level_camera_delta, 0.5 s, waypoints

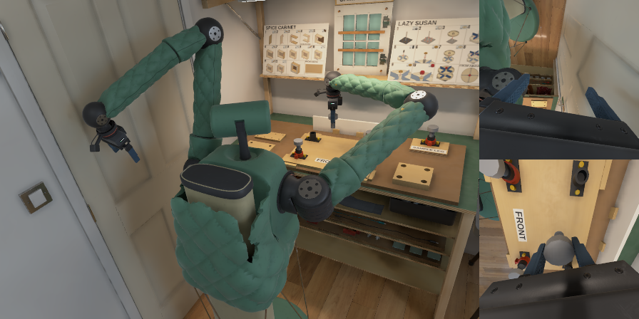R 392 774 1599, 0 100 0, 28 0 96, 49. L -517 565 1082, 7 94 34, -81 -15 57, 110. Base. Camera 991, -7 51 86, 99 14 0

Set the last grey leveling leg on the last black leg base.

R426509599500460500490 L499501501500500500500 B500500500
